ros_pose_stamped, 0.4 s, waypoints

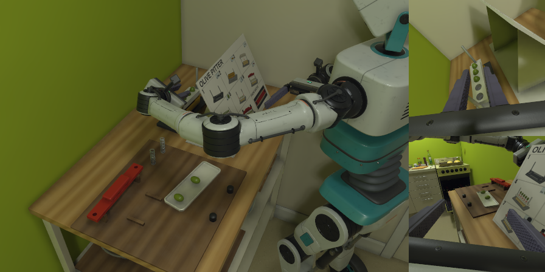R 275 145 156, -17 97 -16, 97 13 -21, 128. L 526 395 183, 53 -75 -39, -83 -37 -40, 29. Base. Camera -406 949 885, 63 -44 -64, -56 -83 2
right_pose: {position: {x: 0.2746, y: 0.1450, z: 0.1564}, orientation: {x: -0.550, y: -0.526, z: -0.363, w: 0.537}}
right_gripper: {position: 0.1280}
left_pose: {position: {x: 0.5259, y: 0.3952, z: 0.1832}, orientation: {x: 0.635, y: -0.542, z: 0.533, w: 0.137}}
left_gripper: {position: 0.0288}
base: {forward: 0.0000, left: 0.0000, turn_left: 0.000}

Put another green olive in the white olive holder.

right_pose: {position: {x: 0.2747, y: 0.1450, z: 0.1564}, orientation: {x: -0.551, y: -0.526, z: -0.363, w: 0.537}}
left_pose: {position: {x: 0.4446, y: 0.4425, z: 0.1565}, orientation: {x: 0.581, y: -0.692, z: 0.427, w: -0.021}}
base: {forward: 0.0001, left: 0.0000, turn_left: 0.000}
